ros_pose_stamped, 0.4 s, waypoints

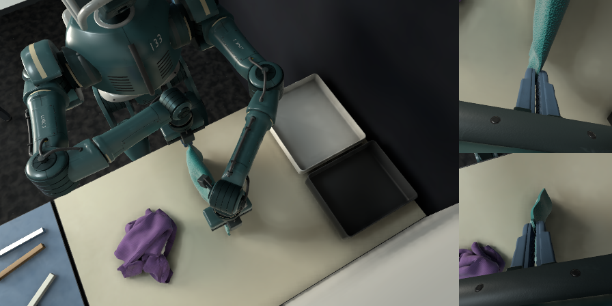R 303 28 918, 0 0 -100, 1 100 0, 5. L 566 26 918, 1 -1 -100, 1 100 -1, 4. Base. Camera 747 -44 1807, -36 17 -92, 47 88 -2
right_pose: {position: {x: 0.3031, y: 0.0283, z: 0.9176}, orientation: {x: -0.004, y: -1.000, z: 0.002, w: 0.001}}
right_gripper: {position: 0.0047}
left_pose: {position: {x: 0.5662, y: 0.0264, z: 0.9183}, orientation: {x: 0.004, y: 1.000, z: -0.005, w: 0.005}}
left_gripper: {position: 0.0041}
base: {forward: 0.0000, left: 0.0000, turn_left: 0.000}

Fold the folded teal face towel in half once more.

right_pose: {position: {x: 0.3027, y: 0.0685, z: 0.8838}, orientation: {x: -0.003, y: -1.000, z: 0.001, w: 0.000}}
right_gripper: {position: 0.0000}
left_pose: {position: {x: 0.5662, y: 0.0672, z: 0.8854}, orientation: {x: 0.007, y: 0.999, z: -0.031, w: 0.003}}
left_gripper: {position: 0.0000}
base: {forward: -0.0002, left: 0.0000, turn_left: 0.000}
